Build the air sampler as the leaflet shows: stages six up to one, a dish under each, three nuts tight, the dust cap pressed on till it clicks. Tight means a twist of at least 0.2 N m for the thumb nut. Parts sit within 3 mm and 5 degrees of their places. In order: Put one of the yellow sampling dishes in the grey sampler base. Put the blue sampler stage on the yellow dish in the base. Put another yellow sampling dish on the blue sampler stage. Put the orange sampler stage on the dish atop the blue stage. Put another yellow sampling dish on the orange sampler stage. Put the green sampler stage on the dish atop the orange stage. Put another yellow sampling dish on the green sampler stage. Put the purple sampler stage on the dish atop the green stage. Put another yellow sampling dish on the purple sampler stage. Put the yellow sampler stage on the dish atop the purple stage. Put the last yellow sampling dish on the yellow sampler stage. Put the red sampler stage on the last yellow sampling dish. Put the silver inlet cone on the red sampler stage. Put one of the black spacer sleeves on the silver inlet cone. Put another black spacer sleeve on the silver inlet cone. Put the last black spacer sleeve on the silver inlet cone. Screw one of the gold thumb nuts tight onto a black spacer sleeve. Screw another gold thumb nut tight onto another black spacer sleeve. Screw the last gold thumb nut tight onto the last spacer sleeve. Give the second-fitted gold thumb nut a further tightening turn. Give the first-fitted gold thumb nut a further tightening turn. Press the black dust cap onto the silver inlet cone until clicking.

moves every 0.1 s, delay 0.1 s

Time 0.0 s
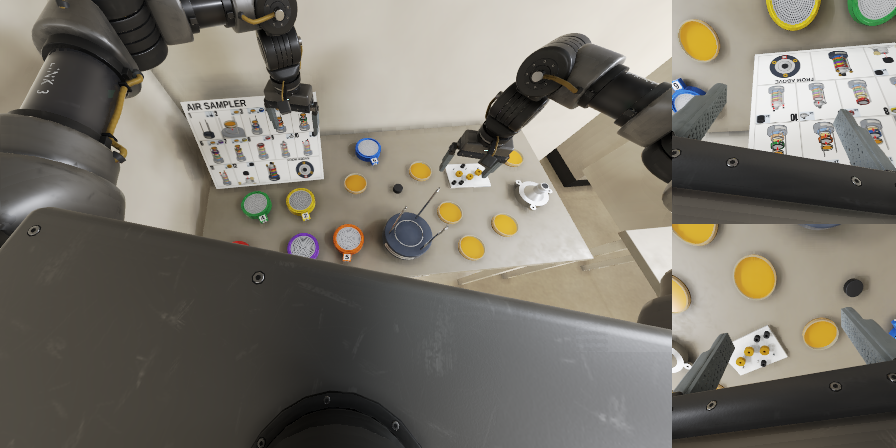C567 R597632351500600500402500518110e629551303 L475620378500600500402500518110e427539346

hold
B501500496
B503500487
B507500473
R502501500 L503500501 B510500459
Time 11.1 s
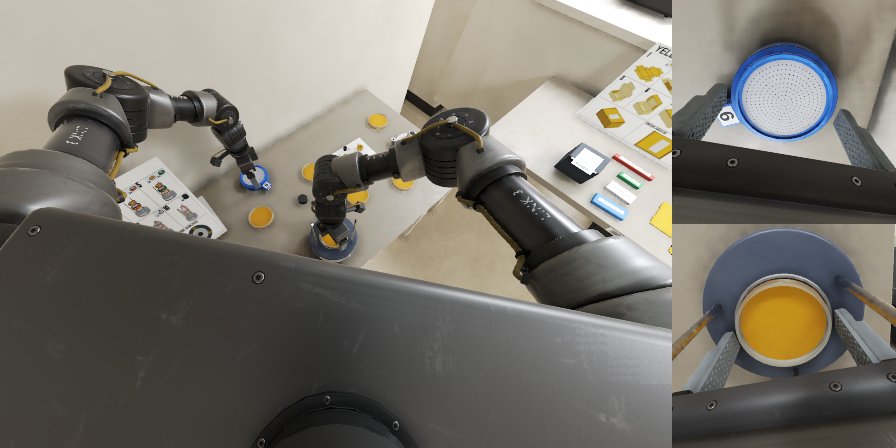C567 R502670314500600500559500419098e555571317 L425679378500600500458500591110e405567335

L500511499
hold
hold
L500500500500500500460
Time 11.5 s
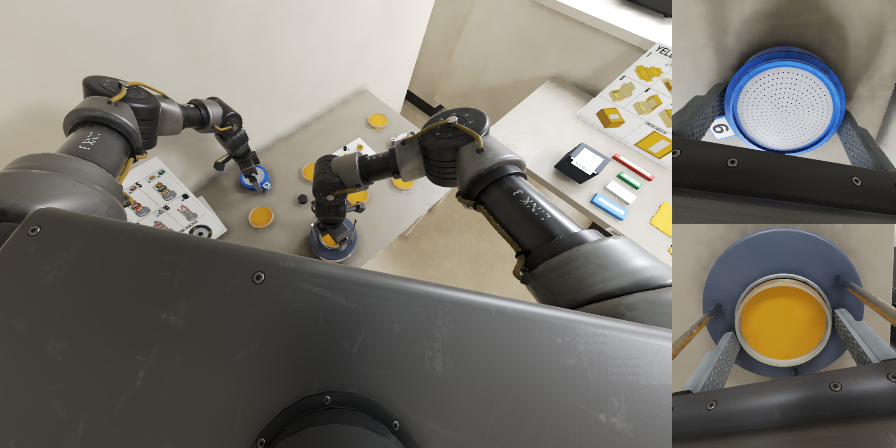C567 R502670314500600500559500419098e555571317 L425683378500600500458500591110e407571335

L501500500500500500460
L501500500500500500460
L500499500500500500460
L500499500500500500490e502497502
L500499500500500500490
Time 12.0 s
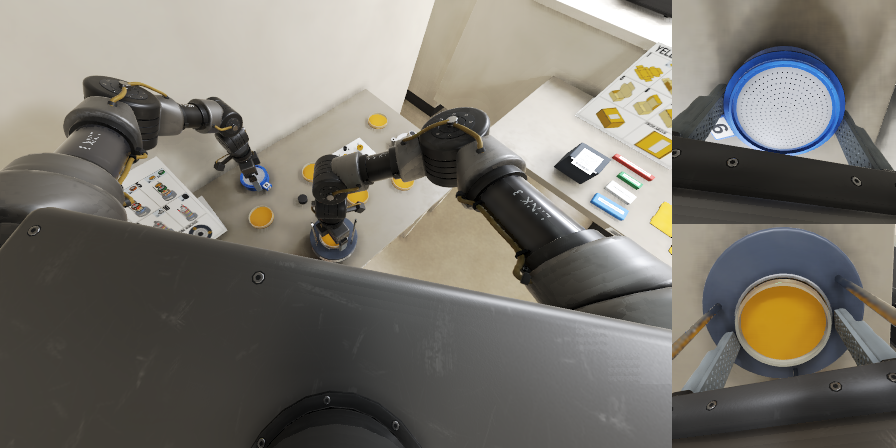C567 R502670314500600500559500419098e555571317 L425683378500600500458500591105e407571335

R500498499 L501498500500500500490
R500488499 L501488499
R500474500 L502476498500501500500
R501460500 L510463492500505500500
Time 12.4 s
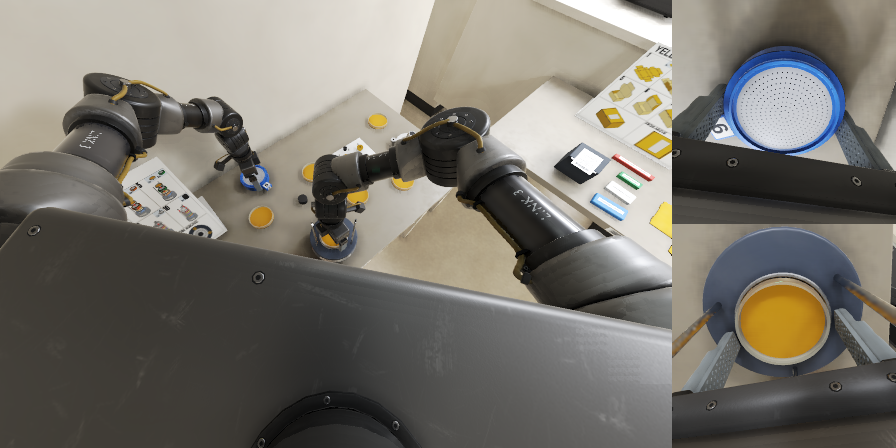C567 R502669314500600500559500419098e555570317 L425682378500600500458500591105e407570336

R500451500 L518456484499509500500
R501445500e503461508 L527453477500511500500
R501443500e501449507 L531454473500512500500
R501443499e500443505 L534456471499512500500
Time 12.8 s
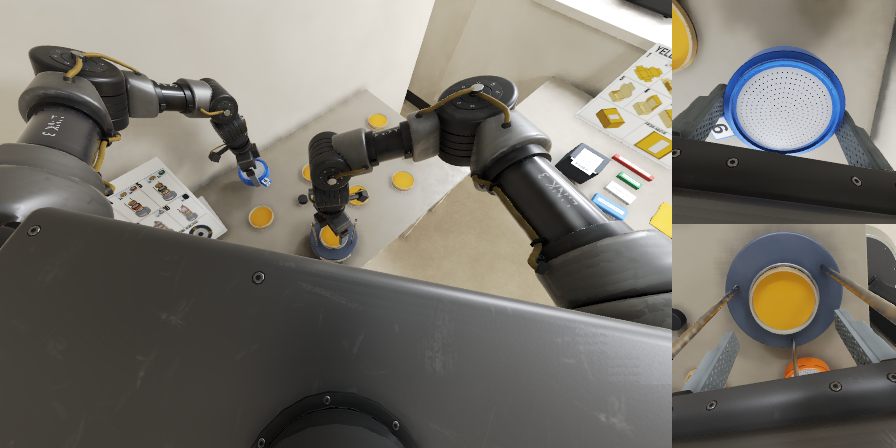C567 R502651314500600500559500419098e557558321 L431666373500600500467500594105e400558335

R500443499e499439501 L535457471499512500500e499483502
R501444499e502443498 L535458471499512500500e506473504
R506447500e505445495 L534458471499512500500
R522459502e523453496 L536456471499513500500
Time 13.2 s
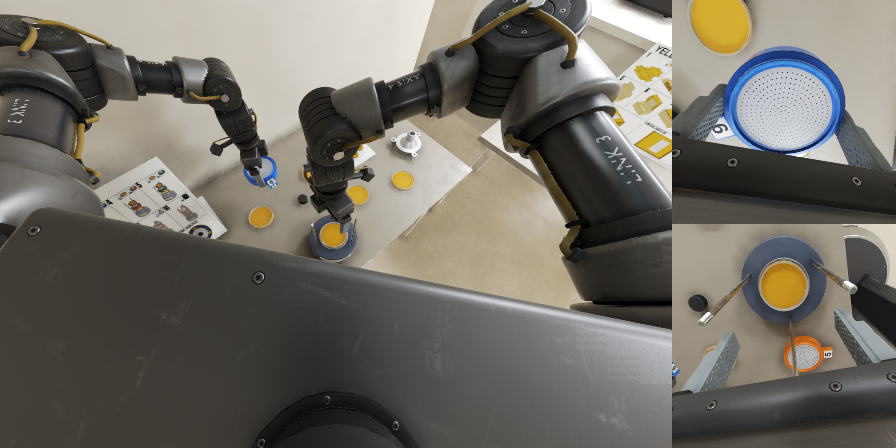C567 R502629314500600500559500419098e557535322 L444649362500600501482499598105e399548336

R542474504e540468497 L536457470499512500500
R555485505e554483498 L536458470499512500500
R557488506e557488496 L537459470499512500500
R557490506e556489492 L539461469499512500500e531468508
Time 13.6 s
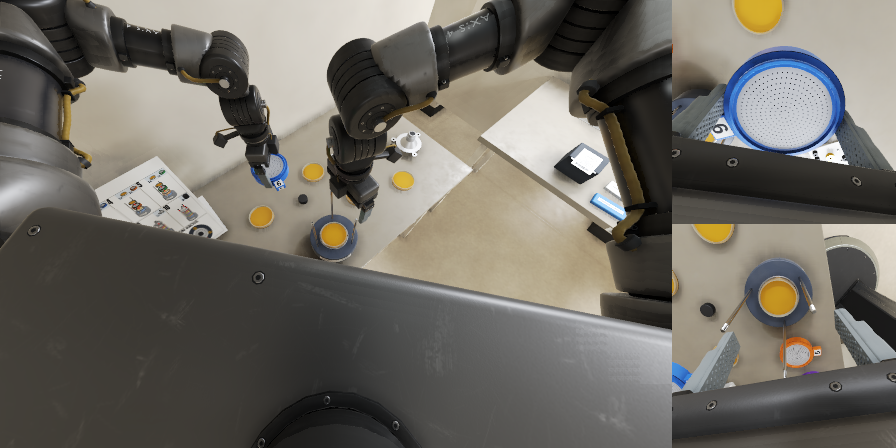C567 R516616316500600500559500419098e571521321 L458632351500600501499499600105e405536339

R556491505e555490489 L540464467499512500500e538463508
R556491504e555491486 L542470465499512500500e545468507
R557492504e554493483 L545477463499513500500e549478507
R558493505e554494479 L547488461499513500500e555489507
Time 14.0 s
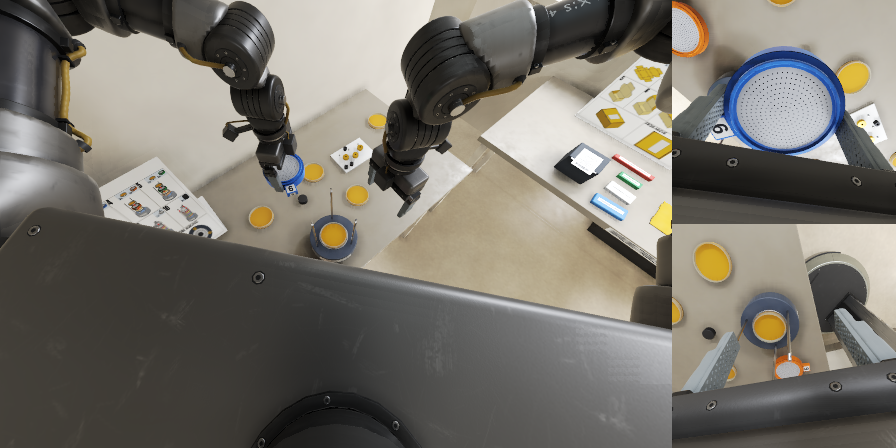C567 R538613318500600500559500419098e593517317 L473618339500600500515500599105e418524342

R557492506e552494476 L548497461500512500500e559495506
R553492506e548495475 L546504463500511500500
R548493504e542495475 L543506465500511500500
R541494503 L536506470499509500500
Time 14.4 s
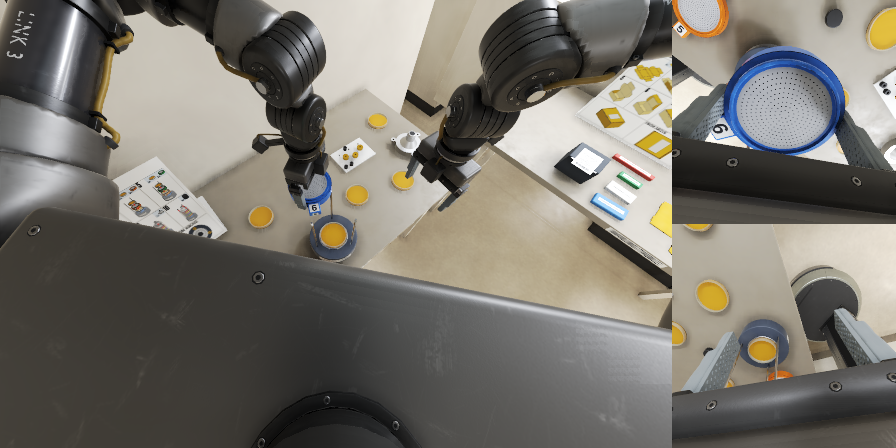C567 R559609320500600500559500419098e614515308 L491616324500600500531500595105e441521344

R532496502 L528505476499507500500
R518497502 L515503487
L505501495
L499500500500500499500
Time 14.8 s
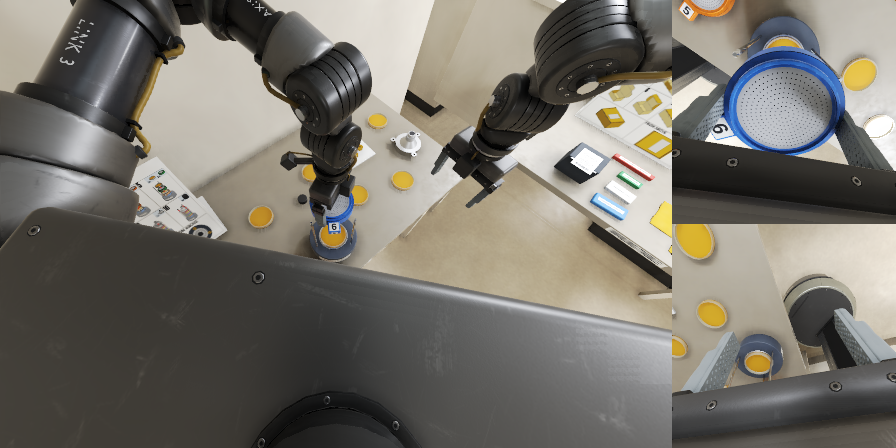C567 R573608322499600500559500419098e624514301 L503618315499600500541501591105e457523344

hold
hold
L500510499
L500523499
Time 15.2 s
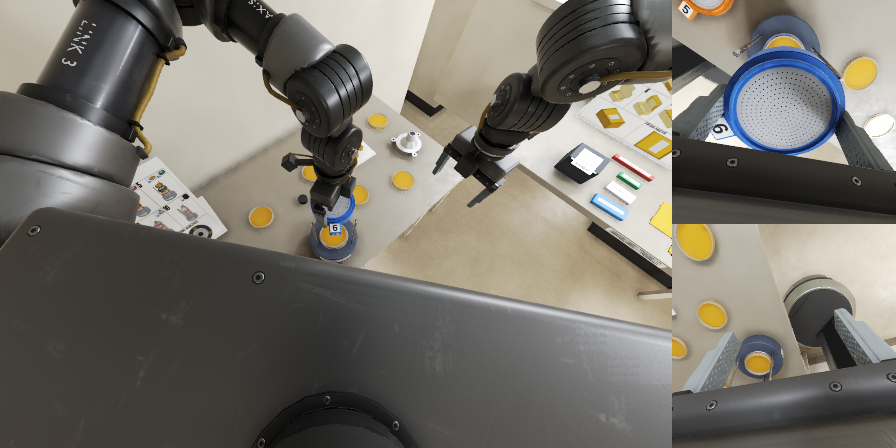C567 R573608322500600500559500419098e625514301 L503618314500600500541500591105e457523344

L499538500
L499546501
L499552500
Re500500500 L500554499e506545500
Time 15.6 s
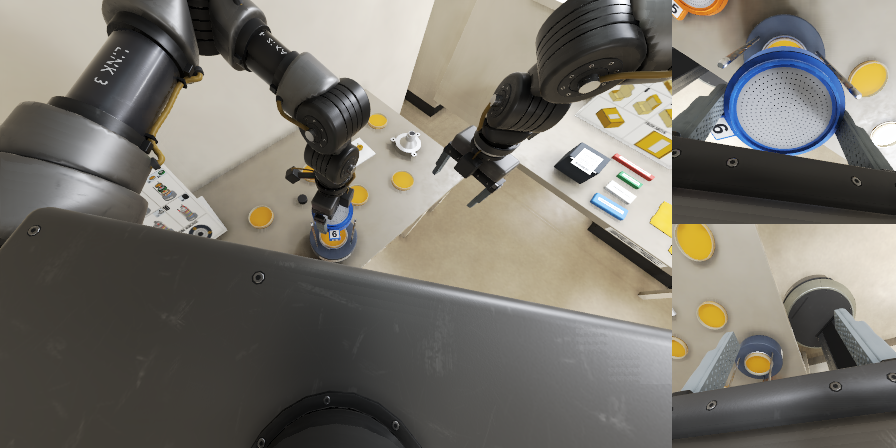C567 R573608322500600500559500419098e625514301 L503631315500600500541501591105e458535345

L500554499e504544498
L500552500e502544496
L500547500e500541495
L500542500e500534495
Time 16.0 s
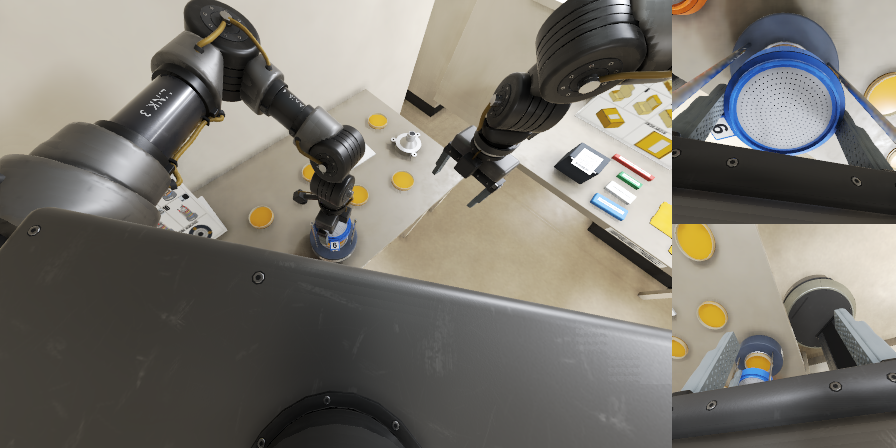C567 R573608322500600500559500419098e625514301 L503653315500600499541501591105e460553345

L499532500
L499524499
L500515499
L501510500
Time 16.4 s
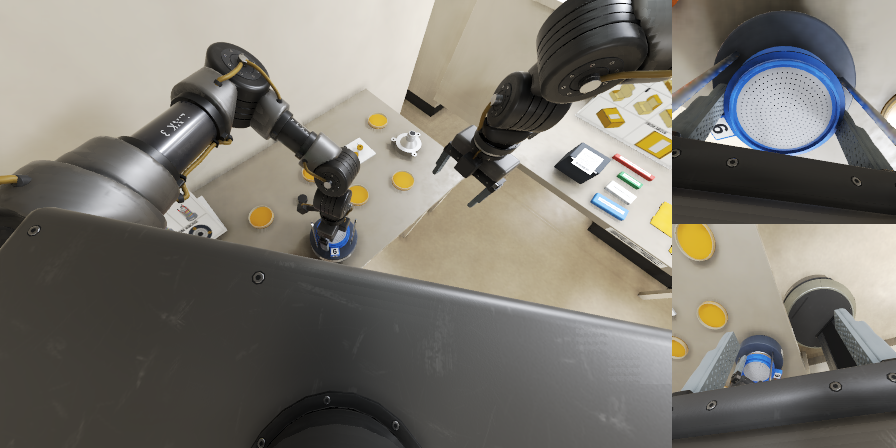C567 R573607322500600500559500419098e625514301 L503666314500600500541500591105e460564343

L501506500
L500506500
hold
hold
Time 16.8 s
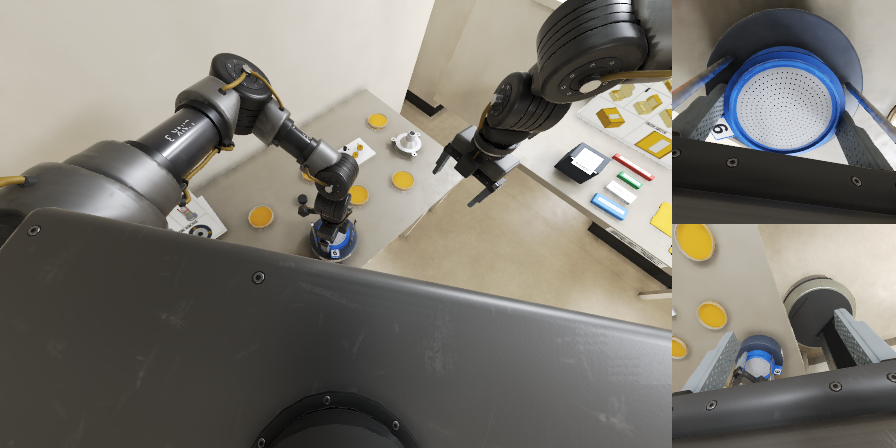C567 R573608322500600500559500419098e625514301 L503670314500600500541500591105e460567342

hold
hold
L500500500
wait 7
L500500500500500500514
hold
hold
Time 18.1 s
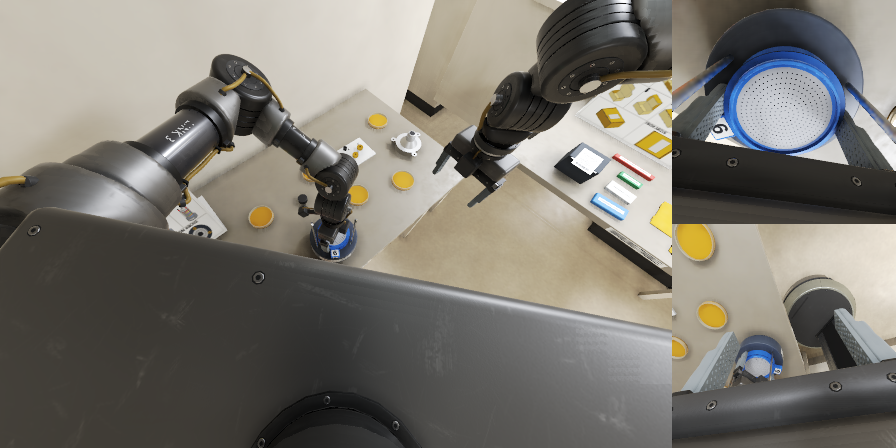C567 R573608322500600500559500419098e625514301 L503670315500600500541500591105e460567342

hold
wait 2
L500497500
L500486500
L500472500
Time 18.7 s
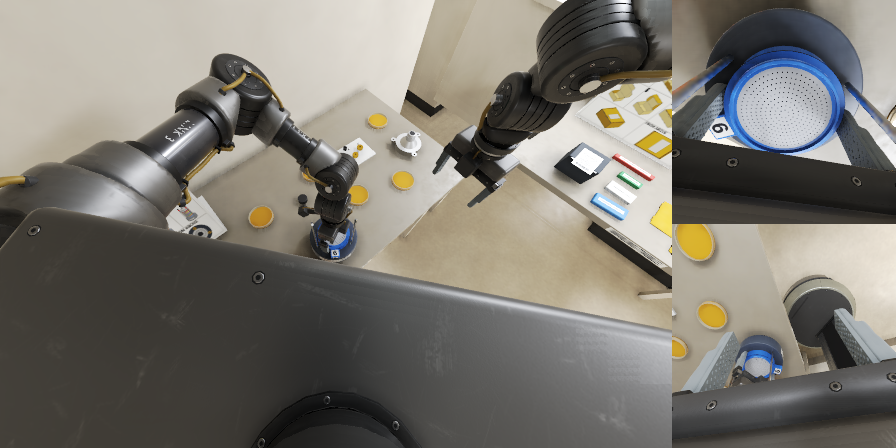C567 R573608322500600500559500419098e625514301 L503669315500600500541500591110e460567342

L500458500
L499449499
L500444500e500452506
L500442500e501448504
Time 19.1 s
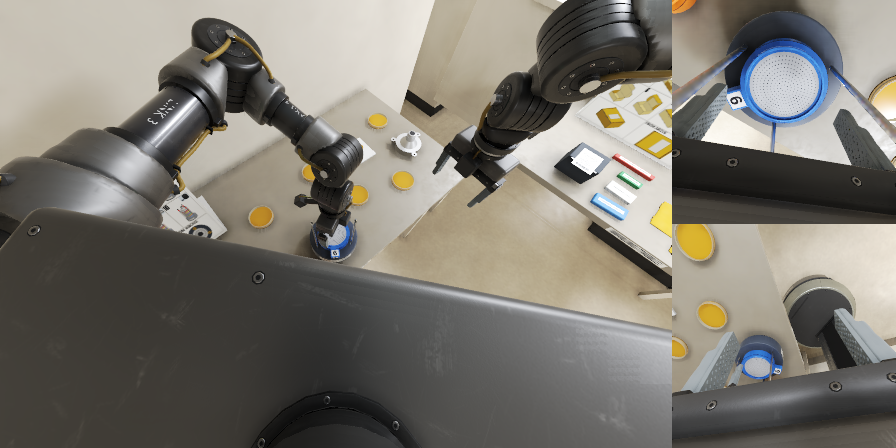C567 R573608322500600500559500419098e625514301 L503652314500600500541500591110e459556345

L500441500
L499442500500500500492
R500499500 L495444502
L487452504499501501500
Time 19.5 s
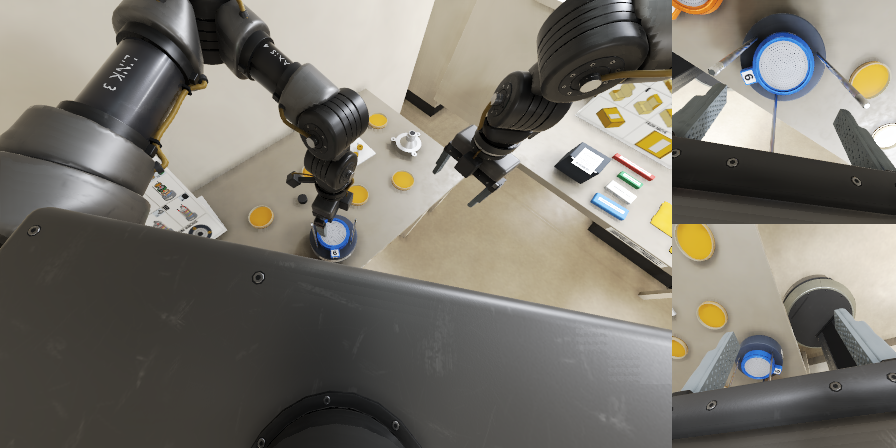C567 R573607322500600500559500419098e625514301 L503629315501600501541499591110e458536345

L469471509499503501500
L454491514499504500500e448489501
L446508517500505500500
L447518517500505500500
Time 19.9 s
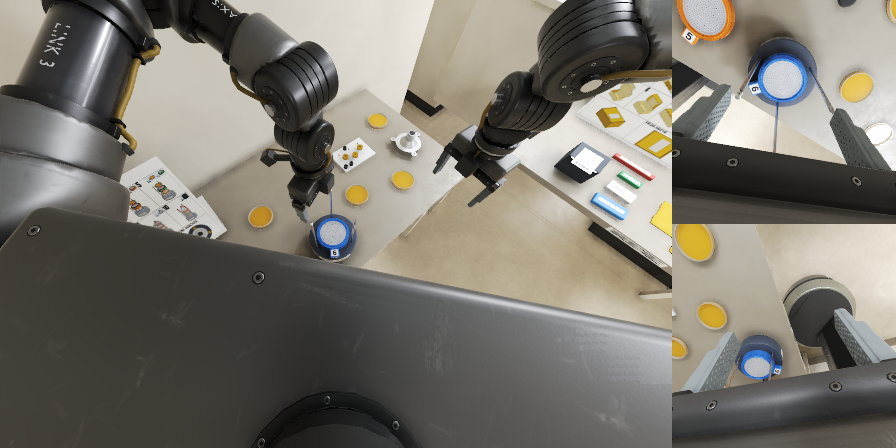C567 R573607322500600500559500419098e624514301 L490620319500600500544500590102e445525345

L452529515500505500500
L458537514500505500500
L462543512500505501500
L463543512500505501500
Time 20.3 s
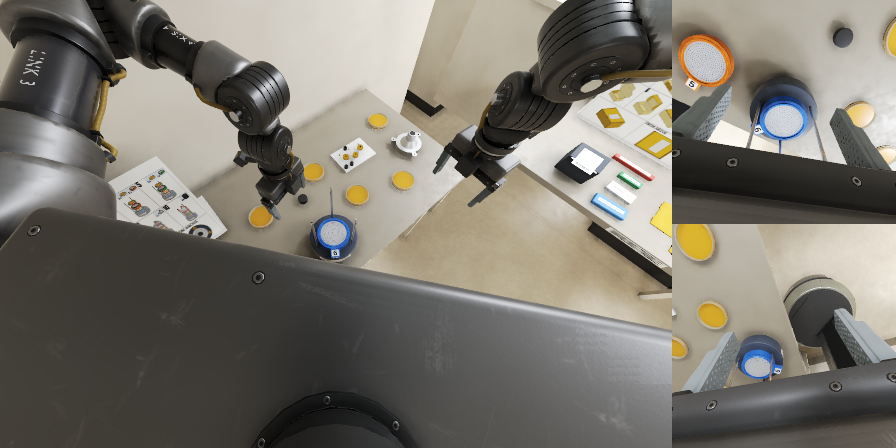C567 R573607322500600500559500419098e625514301 L472632324501600500551500586102e423534344

L461542513500505500500
L459540514501505500500e457525485
L458539513501505500500
L460539512501505500500
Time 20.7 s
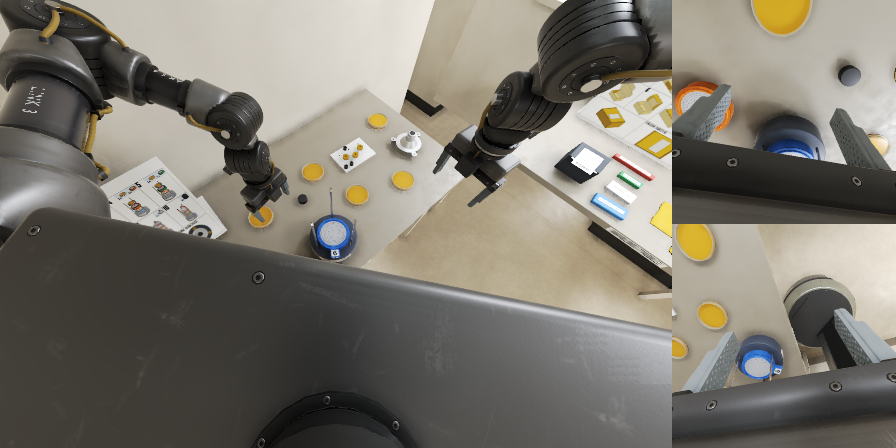C567 R573607322500600500559500419098e625514301 L457648329500600500557500582102e407547339

L463538512500505500500
L467536512500505500500
L471530510500504500500
L477522507
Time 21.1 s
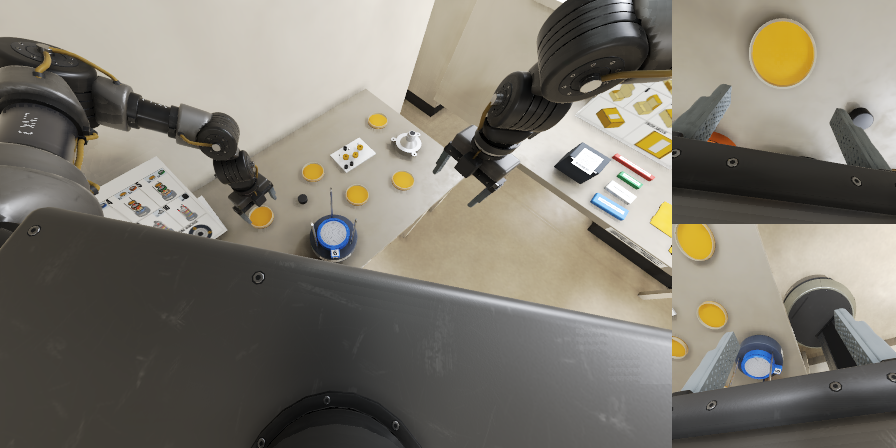C567 R573607322500600500559500419098e625514301 L442663334500600499562501578102e394556332

L487511504501501500500
L495504501
hold
hold
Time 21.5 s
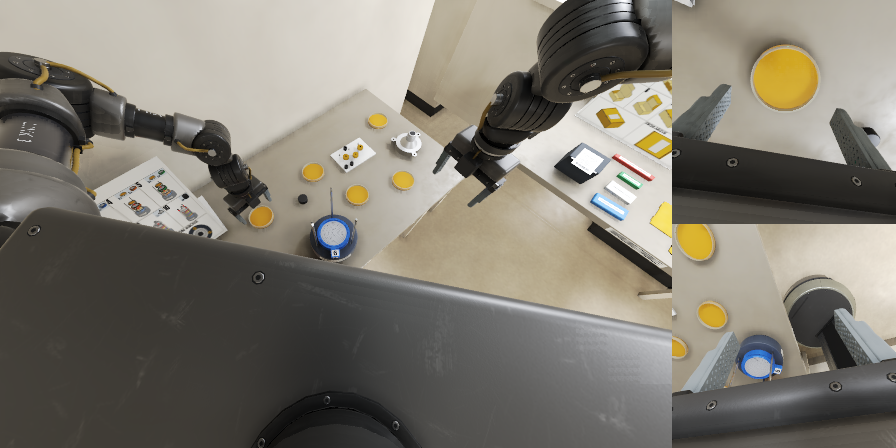C567 R573607322500600500559500419098e625514301 L437668335500600500563500577102e390559329

hold
hold
L501510500
L501521501
L500529500e508517501
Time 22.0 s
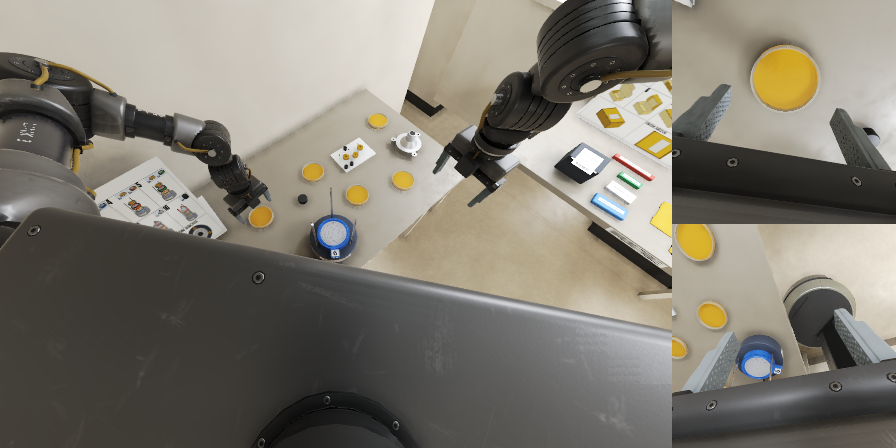C567 R573607322500600500559500419098e625514301 L437669335500600500563500577102e390559329

L500529501e508516501
L500526500
L500520500
L500511500
